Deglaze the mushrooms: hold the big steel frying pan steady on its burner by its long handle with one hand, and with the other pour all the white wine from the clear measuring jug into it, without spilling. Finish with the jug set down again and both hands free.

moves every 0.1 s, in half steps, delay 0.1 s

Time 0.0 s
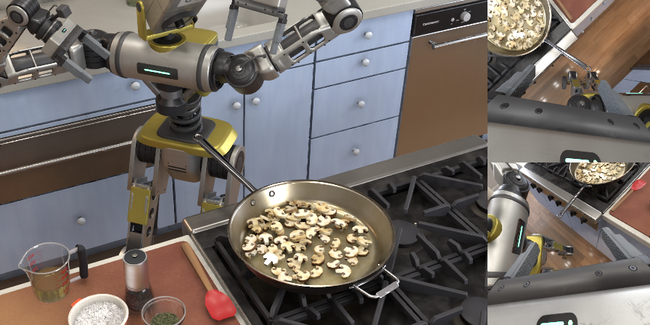C534 R414708656577563487481504402110e332729688 L504693653476591467413495549110e563690700

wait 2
L504500495500498503500
L507500485500496507500
L513502476501494512500
L518504467499492516500
L522504458498490518500
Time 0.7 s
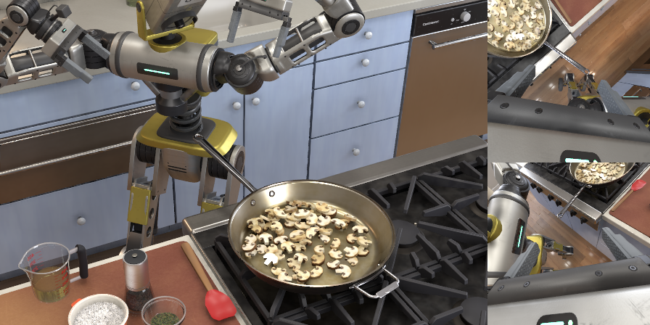C534 R414708656577563487481504402110e332729688 L506693649472590466412489546110e565692698

L523508449501488522500e518532480
L526514440502486523500
L527518432501484526500
L528526422502484528500
L522534413505484528500
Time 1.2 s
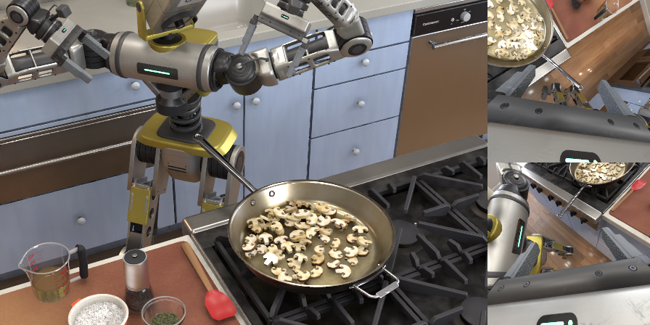C534 R414708657577563487481504402110e332729689 L514697631455581462412466533110e572706688

L515544406509484526500
L507554402510484525500e506556439
L494562399509484523500e501562433
L479570395509486520500e494556429
L462576395510488515500e484552423
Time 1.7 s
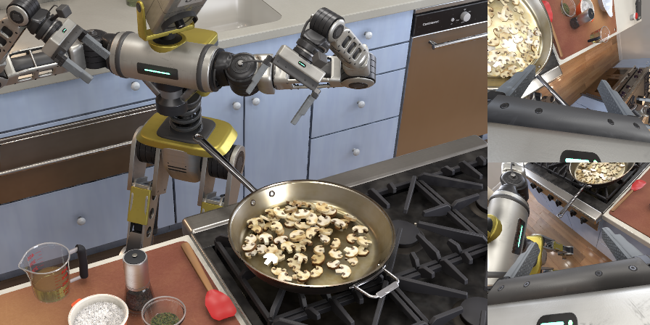C534 R414708656577563487481504402110e332729689 L514713604442572462419444517110e572722671

L446582399510492510500e475548417
L427586404509494506500
L410586412508496501500
L397582421505498497500e449530418
L387578433500502493500e456488438
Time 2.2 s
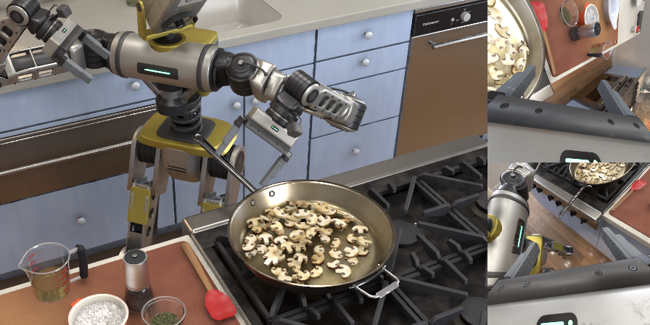C534 R414709656577563487481504402110e333729688 L493736579441573466421440508110e561736647

L376576443495504489500e447486435
L369574453492506486500e429498428
L374566464490508483500e425494433
L381556477484510482500e428486443
L386548485479512481500e425486450
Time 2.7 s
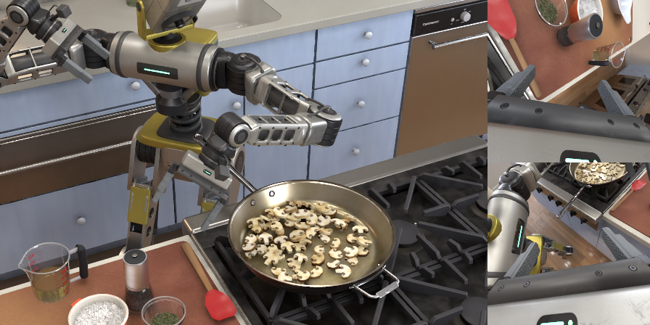C534 R414709656577563487481504402110e332729688 L460754567449578464414453518110e543733629

L391542491479512481500e424480456
L401536495476512480500e427472466
L412532496474514481500e434472473
L421526499474516481500e439472480
L431520503476514483500e440470484
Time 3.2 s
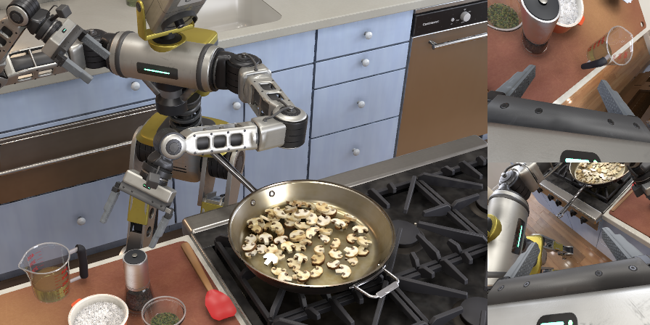C534 R414708656577563487481504402110e332729689 L433764566459578452411476538110e523726619

L441514503477514485500e449472490
L451512503478514486500e455480492
L460510502482512488500e459482495
L467508502484510492500e466482497
L477504502488508494500e474486499
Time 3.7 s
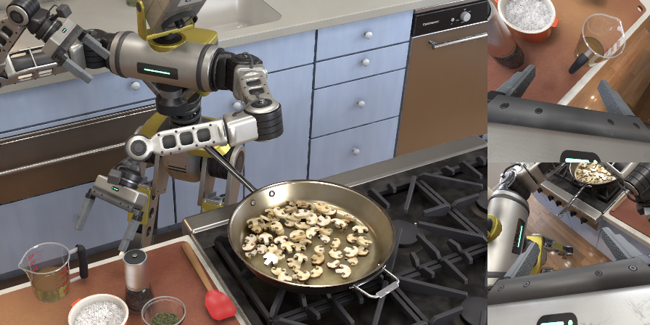C534 R414709656577563487481504402110e332729689 L420768566462572442414495551110e510720617

L484502502491506494500e483490500
L490500500e488490501
Le496494501
L500500500500500500500
hold
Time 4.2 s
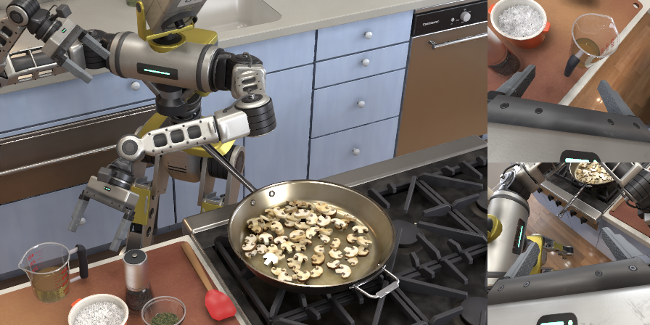C534 R414708656577563487481504402110e332729688 L418768566462571441416500554110e508718617

hold
R520508498504506502460 L491516491500500500460
R544518496509510506460 L482534478500500500460
R564526494511516509471 L477544467500500500460
R576530493514520510500 L477544465500500500473
R581532494515520511500 L480536472
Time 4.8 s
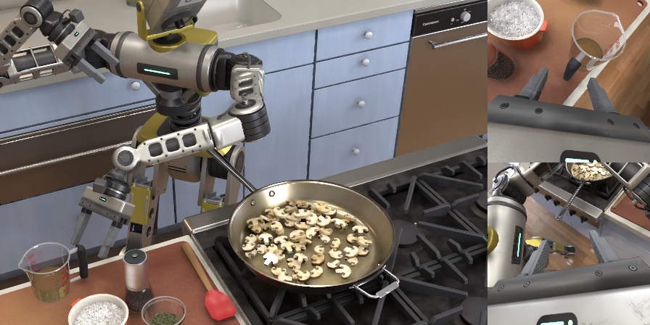C534 R424713655572567485471509405060e337724682 L414775561462571441416500554054e501723616

R581534494515520511500 L485526479498500501460
R581536494515522511500 L492512489498500501460
R580538492515522511500 L498504497500500500480
R579540493515520511500
R576542493515520511500
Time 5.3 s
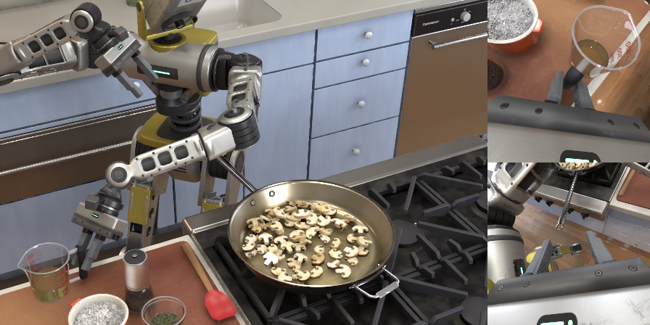C534 R447723654561577483452519414060e352713669 L411779557462571440416500554019e498726616

R575546491514522510500
R572552491514522510500 L500500500
R567556491515520511500 L500484500
R563562492515520511500 L500464500
R555566495514520510500 L500436500
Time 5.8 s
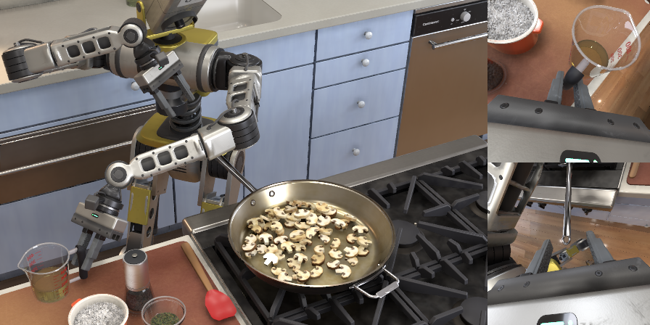C534 R467737651549586484434524429060e372708660 L411778557463571441416500554019e498724616

R545570495514520510500 L501422502
R531562495511518509500 L500428500
R519548496509512506500 L499446498
R509526499504506502500 L499470498
hold
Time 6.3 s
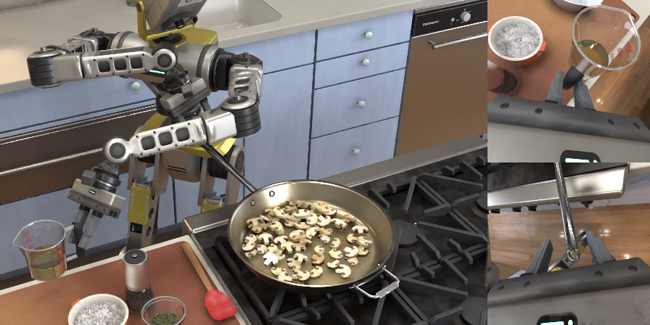C534 R476753650540591487422526442060e383710657 L412761557462571441416500554019e499717617

hold
hold
R508520497 L520480511498506501500e528486502
R518542494 L545460522498512501500e563474507
R527556493 L570448526500518503500
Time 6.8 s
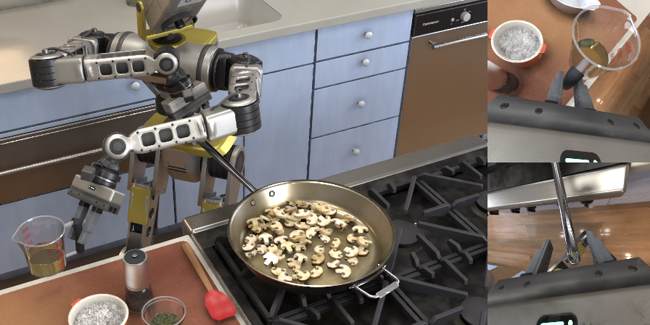C534 R477756650540591487422526443060e384712656 L414758559461571441417500556019e505715618

R527560493 L586450528500520503500
R523550494 L596456525498522501500
R517534496500500500460 L601464524500522500500
R509518499500500500460 L605470521500522500500
R502506499500500500460 L606476518498522501500
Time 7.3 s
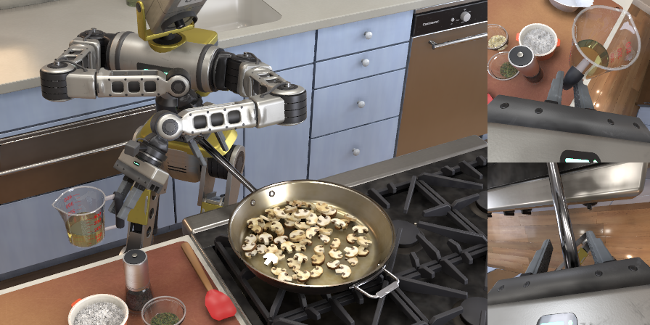C534 R483769648539591487422526443036e389717654 L439747566450571450430500571019e534715625

R500500500500500500476 L608482514498522501500
L610488513500522500500
L609492511501522502500
L610496510501522502500
L611500507500524500500
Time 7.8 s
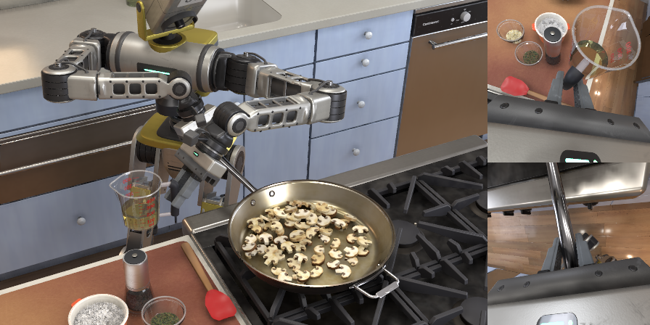C534 R483769648540591487422526443024e389718654 L468743570440571462446500584019e555722639

L611502505498524501500
L611506505498522501500
L611508505500522500500
L609512501500524500500
L609514499500524500500e506496513
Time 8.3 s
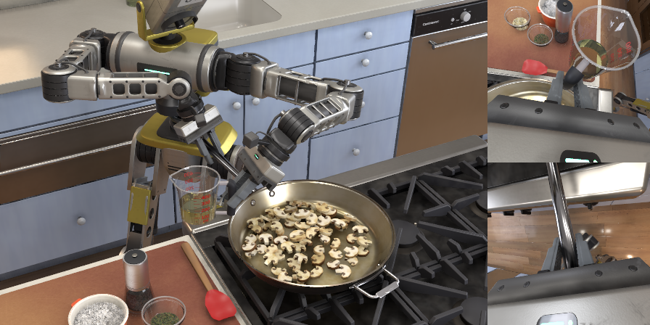C534 R483769648540591487422526443024e389718654 L498745571434571476466500594019e563726649

L612508499498522494500e502490503
L613500496494522485500e494494492
L609496494491522477500e487490482
L602492492490522473500
L592486491486520470500
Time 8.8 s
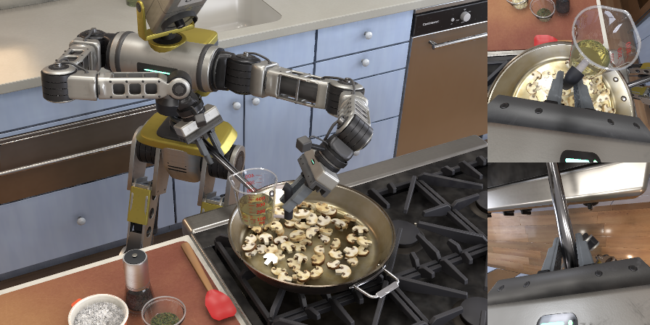C534 R483769648540591487422526443024e389717654 L529746570440578486488508599019e561723646

L582486491485518469500
L575484491482516468500
L569482493482514468500
L566484500482508468500
L562484505481502469500
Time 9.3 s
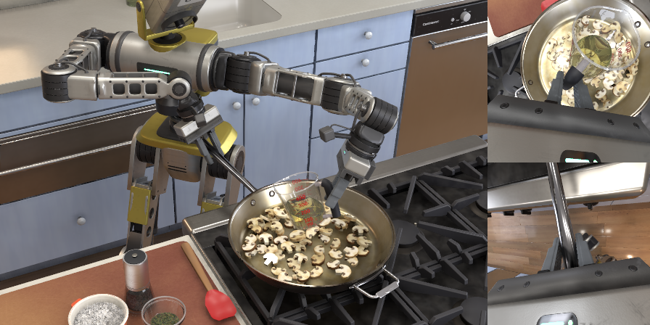C534 R483769648540591487422526443024e389717654 L550742568463591481508523597019e559719645

L553486509484500474500
L539488507487500482500
L520494503493500490500
hold
L500498500
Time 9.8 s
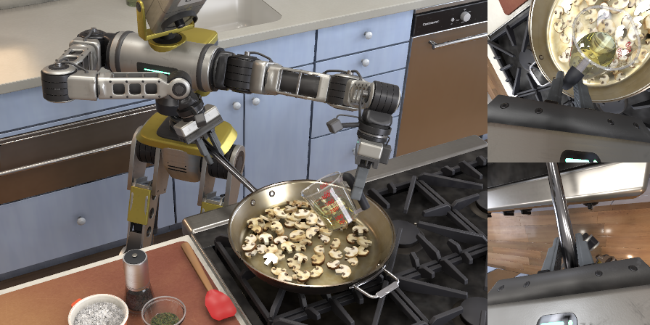C534 R483769648540591487422526443024e389718654 L560740570479593471514533594019e563721650

hold
hold
hold
hold
hold
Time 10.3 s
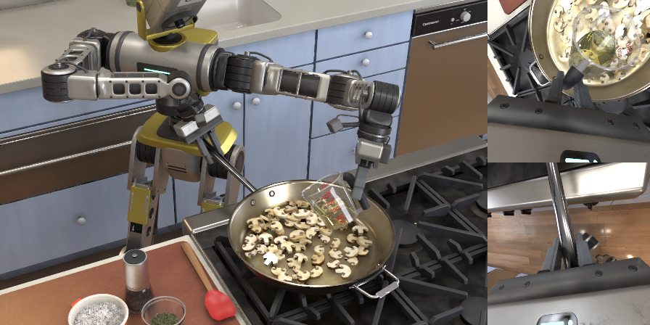C534 R483769648540591487422526443024e389717654 L560740570479593471514532594019e563721650

hold
hold
hold
hold
hold
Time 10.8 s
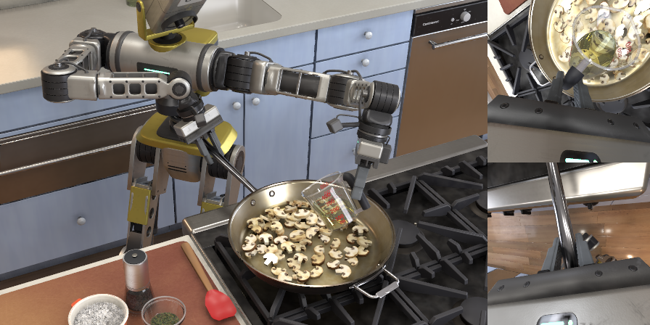C534 R483769648540591487422526443024e389717654 L560740570479593471514532594019e563721650

hold
hold
hold
hold
hold
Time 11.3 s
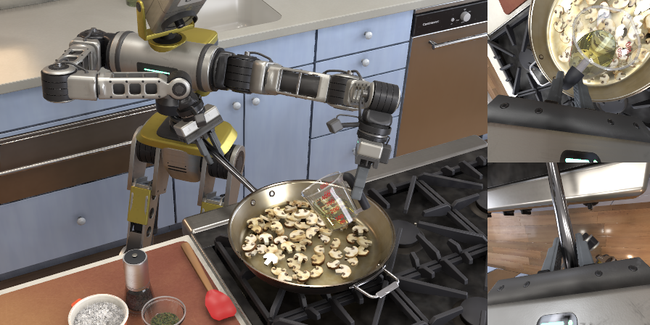C534 R483769648540591487422526443024e389717654 L560740570479593471514532594019e563721650

hold
hold
hold
L498498501500500497500
L497496502496502491500
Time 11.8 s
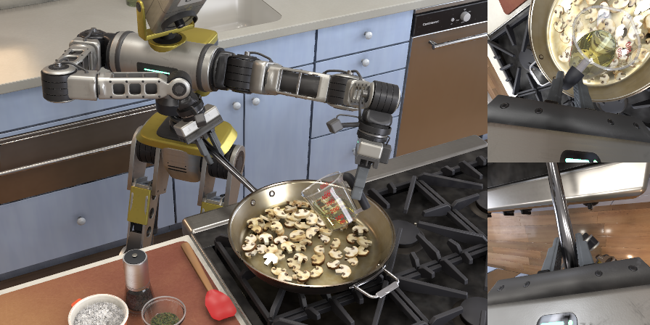C534 R483769648540591487422526443024e389717654 L560740570480593471514532594019e563721650

L492492503490502485500
L487488502487504482500
L486488500487508482500
L487492499491508487500
L493496500494504492500
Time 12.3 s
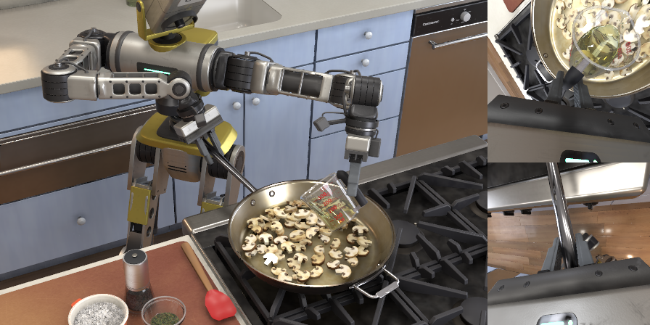C534 R483769648540591487422526443024e389718654 L558738570492592462523538589019e566723654

L496498501497502495500
L496498501498502497500
L496496501498502497500
L496496501498502497500
L496498501498502497500
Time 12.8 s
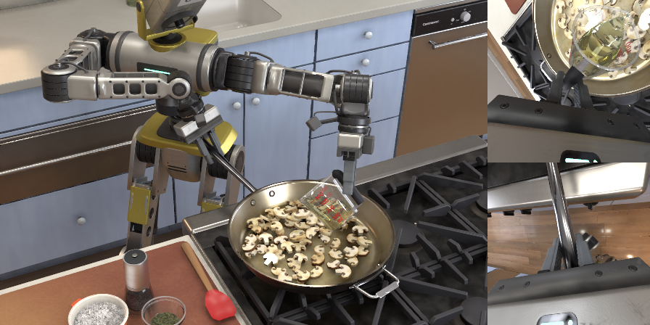C534 R483769648540591487422526443024e389718654 L556737570496591459527540587019e566723655

L496498501498502497500
L496498501497502495500
L496498501497502495500
L497498502498502497500
L497498502498504497500
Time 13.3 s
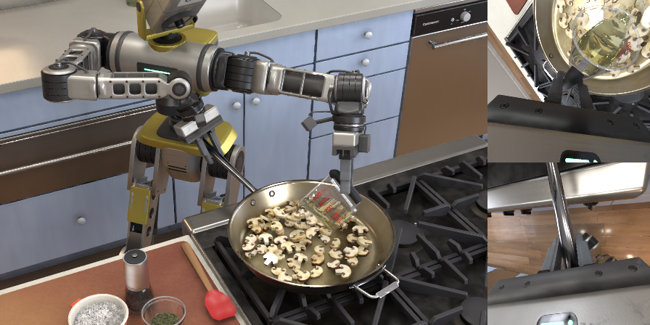C534 R483769648540591487422526443024e389718654 L555737570499590457531542586019e567724656

L496496501495504496500
L496496501495502496500
L494498502497502495500
L494498502497502495500
L494498502497502495500
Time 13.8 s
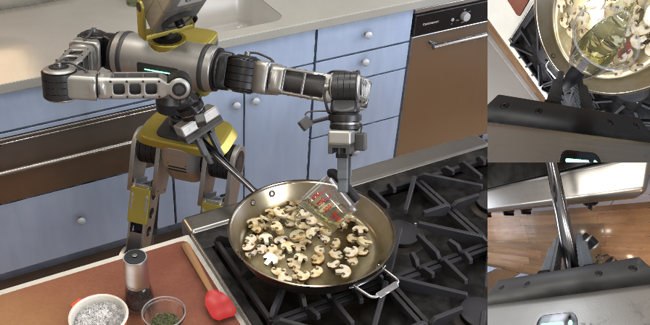C534 R483769648540591487422526443024e389718654 L554736571502588453535543583019e567725657

L496498501498502497500
L494498502497502495500
L494498502497504495500
L494498502497504495500
L494498502495502496500
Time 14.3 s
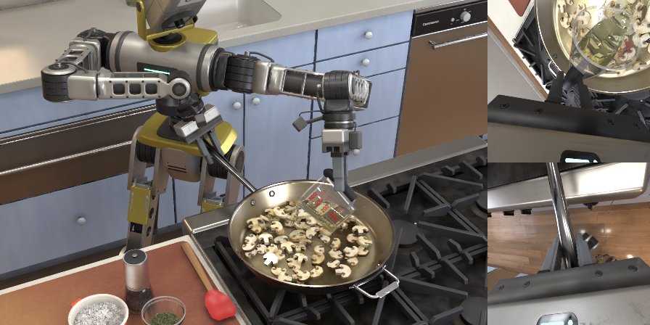C534 R483769648540591487422526443024e389718654 L552736571505587450539544581019e568725658

L494498502494502495500
L492498503495504493500
L493498505495504493500
L493498505494504495500
L492498503494504495500
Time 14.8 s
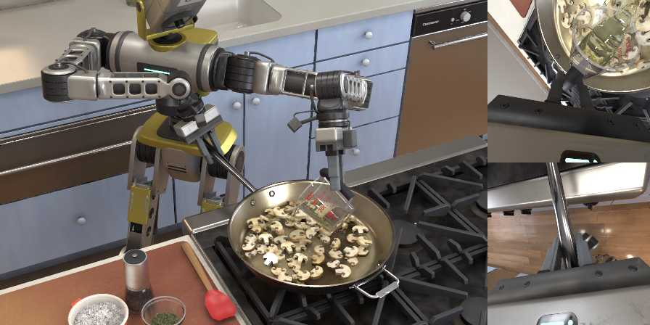C534 R483769648540591487422526443024e389718654 L551736572508584446543546578019e569726659

L491498504493504493500
L491498504493504493500
L491498504493504493500
L489496505491504491500
L486496508490506490500
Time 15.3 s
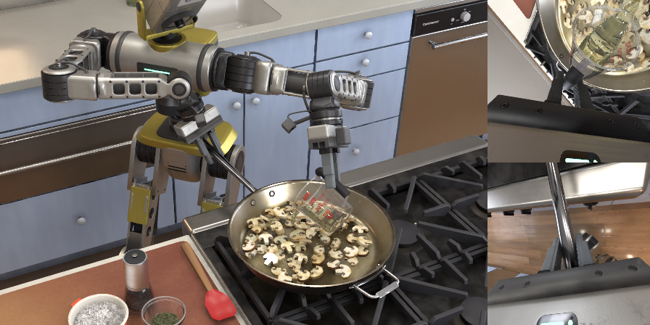C534 R483769648540591487422526443024e389718654 L548736573511579439550548572019e570728663

L486494508489506488500
L485490510489506488500
L485488510487508489500
L484488512486508488500
L482490513485508486500
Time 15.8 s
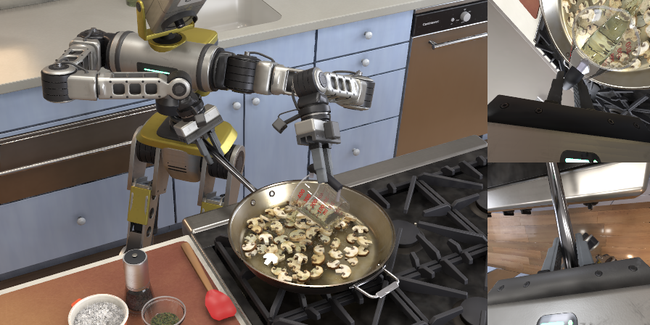C534 R483769648540591487422526443024e389718654 L544733575515570430560550563019e572730666

L480488514482508486500e503516518
L479488519480510485500e503520522
L477488523478512483500e508520529
L476488525477512482500e508522531
L477492526477512482500
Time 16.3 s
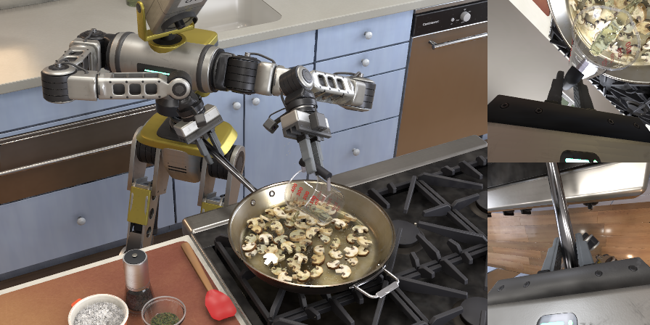C534 R483769648540591488422526443024e389718654 L538730580518553417572550547019e573735673

L480494524478510486500
L485498520482508488500
L493498510
L497500502499502498500
hold
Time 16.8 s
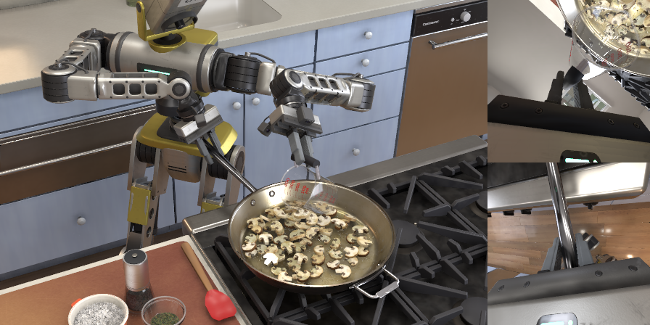C534 R483769648540591488422526443024e389718654 L534729585516538409581548535018e574738679

hold
hold
hold
hold
hold
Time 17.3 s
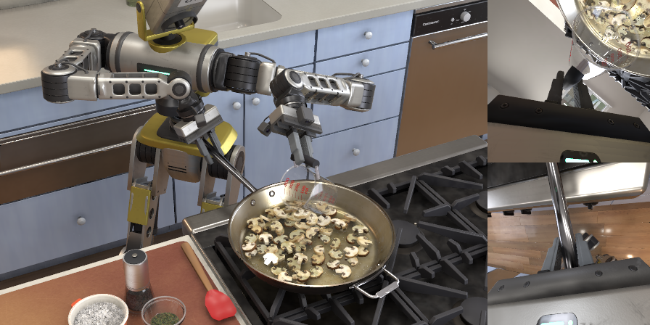C534 R483769648540591488422526443024e389718654 L534729585516538409581548535018e574738679

R500500500498500501540 L507500490506496505500
R500500500498500501540 L516502481515492511500
R500500500498500501540 L521506475523488515500
R497496500500500500540 L524508471526486519500
R491480501500500500540 L521508471527486520500
